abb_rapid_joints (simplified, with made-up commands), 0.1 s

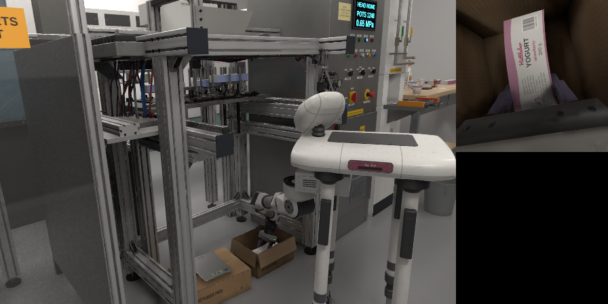R joints 39 74 127 55 92 76 18, 536 -436 63, 22 38 -90, 87 -50 0, 68. Torso joints 126. Camera 2 1309 1189, 38 -89 -26, -92 -38 -3
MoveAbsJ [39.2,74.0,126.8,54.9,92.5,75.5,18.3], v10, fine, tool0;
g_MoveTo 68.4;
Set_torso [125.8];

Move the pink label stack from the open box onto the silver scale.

MoveAbsJ [35.6,80.6,125.5,64.5,91.0,79.3,15.2], v400, fine, tool0;
g_MoveTo 58.6;
